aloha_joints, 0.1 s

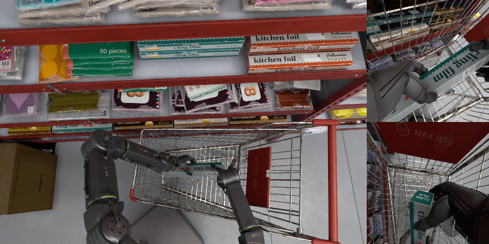R joints 64 -8 -98 54 -108 67 -31, 481 147 717, -8 66 -75, 12 -74 -66, 69, tips 13 -1 105, 18 80 105, 3 81 105, -10 81 102, -24 82 89. L joints 40 63 -96 100 3 -17 153, 403 225 661, 7 -77 -63, -74 -46 49, 42, tips 12 -15 104, 21 -70 105, 5 -69 105, -9 -36 47, -18 -35 42. Torso joints 694. Camera 303 164 1986, 16 19 -97, 78 -63 0
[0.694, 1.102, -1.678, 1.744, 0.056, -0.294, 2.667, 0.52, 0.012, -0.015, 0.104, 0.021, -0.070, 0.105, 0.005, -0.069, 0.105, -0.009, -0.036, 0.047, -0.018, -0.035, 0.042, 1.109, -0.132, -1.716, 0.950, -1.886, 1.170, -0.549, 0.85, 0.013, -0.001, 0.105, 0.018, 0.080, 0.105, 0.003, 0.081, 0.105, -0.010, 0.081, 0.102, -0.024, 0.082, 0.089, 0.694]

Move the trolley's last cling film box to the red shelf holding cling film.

[0.689, 1.099, -1.673, 1.740, 0.050, -0.291, 2.670, 0.34, 0.012, -0.024, 0.103, 0.021, -0.066, 0.105, 0.005, -0.064, 0.104, -0.009, -0.036, 0.047, -0.018, -0.035, 0.042, 1.067, -0.224, -1.711, 0.805, -1.903, 1.144, -0.589, 0.74, 0.013, 0.003, 0.105, 0.018, 0.075, 0.105, 0.003, 0.076, 0.105, -0.010, 0.076, 0.102, -0.024, 0.080, 0.090, 0.694]
